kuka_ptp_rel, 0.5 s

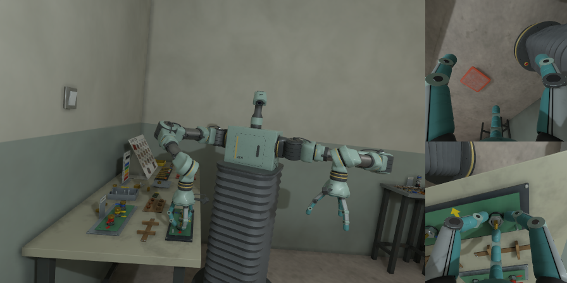R joints 96 23 -116 91 -107 78 -123, 522 -116 36, 0 0 -100, 97 -23 0, 33, tips 0 -25 146, 22 12 146, -21 12 146. L joints 74 90 -69 131 -125 114 -82, 301 423 150, 0 0 -100, 7 -100 0, 142, tips 0 82 147, 71 -41 147, -71 -41 147. Torso joints 342. Base. Camera 1314 357 488, -90 -43 -11, -44 89 11

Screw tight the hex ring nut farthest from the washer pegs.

R: PTP_REL {A1 -0.46, A2 -0.02, A3 -0.02, A4 -0.21, A5 -0.24, A6 -0.34, A7 -0.57}
R: GRIP(26.1)
R: SET_thumb({thumb_x 0.0, thumb_y 3.8, thumb_z 0.0})
R: SET_index({index_x -4.1, index_y -2.0, index_z 0.1})
R: SET_middle({middle_x 2.8, middle_y -2.7, middle_z -0.1})
